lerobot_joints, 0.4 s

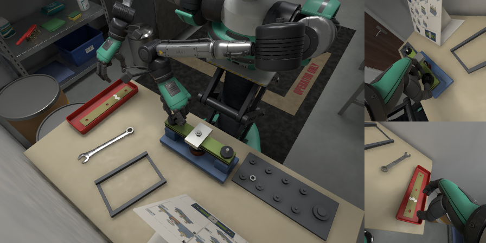R joints 116 103 -105 140 -118 71 -127, 402 -338 954, -1 1 -100, 98 -20 -1, 54, tips 15 12 125, 24 81 125, 7 81 125, -10 40 66, -22 39 60. L joints 121 -1 -111 89 100 -105 157, 439 -22 954, 0 0 -100, -26 -97 0, 16, tips 17 -25 107, 17 -69 108, 7 -44 74, -10 -40 66, -22 -39 60. Torso joints 224. Base. Camera 772 282 1542, -46 -38 -80, -60 80 -3
{"right_j1.pos": 116.2, "right_j2.pos": 102.6, "right_j3.pos": -104.6, "right_j4.pos": 139.9, "right_j5.pos": -118.4, "right_j6.pos": 70.7, "right_j7.pos": -126.9, "right_grip.pos": 56, "right_thumb_x.pos": 14.8, "right_thumb_y.pos": 11.8, "right_thumb_z.pos": 124.6, "right_index_x.pos": 23.5, "right_index_y.pos": 80.7, "right_index_z.pos": 125.2, "right_middle_x.pos": 6.6, "right_middle_y.pos": 80.9, "right_middle_z.pos": 125.2, "right_ring_x.pos": -10.0, "right_ring_y.pos": 40.4, "right_ring_z.pos": 66.1, "right_little_x.pos": -21.5, "right_little_y.pos": 39.3, "right_little_z.pos": 59.6, "left_j1.pos": 121.2, "left_j2.pos": -1.2, "left_j3.pos": -110.6, "left_j4.pos": 88.8, "left_j5.pos": 100.1, "left_j6.pos": -105.3, "left_j7.pos": 156.9, "left_grip.pos": 17, "left_thumb_x.pos": 17.0, "left_thumb_y.pos": -25.1, "left_thumb_z.pos": 106.6, "left_index_x.pos": 17.1, "left_index_y.pos": -68.7, "left_index_z.pos": 108.1, "left_middle_x.pos": 6.7, "left_middle_y.pos": -44.0, "left_middle_z.pos": 73.6, "left_ring_x.pos": -9.8, "left_ring_y.pos": -40.2, "left_ring_z.pos": 66.0, "left_little_x.pos": -21.5, "left_little_y.pos": -38.7, "left_little_z.pos": 59.8, "t1.pos": 224.1, "forward.pos": 0.0, "left.pos": 0.0, "turn_left.pos": 0.0}

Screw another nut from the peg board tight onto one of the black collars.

{"right_j1.pos": 116.2, "right_j2.pos": 102.5, "right_j3.pos": -104.6, "right_j4.pos": 139.9, "right_j5.pos": -118.4, "right_j6.pos": 70.7, "right_j7.pos": -126.9, "right_grip.pos": 56, "right_thumb_x.pos": 14.9, "right_thumb_y.pos": 12.5, "right_thumb_z.pos": 124.6, "right_index_x.pos": 23.5, "right_index_y.pos": 80.9, "right_index_z.pos": 125.2, "right_middle_x.pos": 6.6, "right_middle_y.pos": 81.0, "right_middle_z.pos": 125.2, "right_ring_x.pos": -10.1, "right_ring_y.pos": 40.4, "right_ring_z.pos": 65.4, "right_little_x.pos": -21.4, "right_little_y.pos": 39.4, "right_little_z.pos": 59.2, "left_j1.pos": 121.4, "left_j2.pos": -0.9, "left_j3.pos": -110.5, "left_j4.pos": 89.4, "left_j5.pos": 99.6, "left_j6.pos": -105.0, "left_j7.pos": 156.1, "left_grip.pos": 7, "left_thumb_x.pos": 18.1, "left_thumb_y.pos": -30.1, "left_thumb_z.pos": 106.6, "left_index_x.pos": 17.6, "left_index_y.pos": -60.7, "left_index_z.pos": 108.1, "left_middle_x.pos": 6.7, "left_middle_y.pos": -44.0, "left_middle_z.pos": 73.7, "left_ring_x.pos": -9.8, "left_ring_y.pos": -40.3, "left_ring_z.pos": 65.5, "left_little_x.pos": -21.3, "left_little_y.pos": -38.8, "left_little_z.pos": 59.3, "t1.pos": 224.1, "forward.pos": -0.1, "left.pos": 0.0, "turn_left.pos": 0.0}
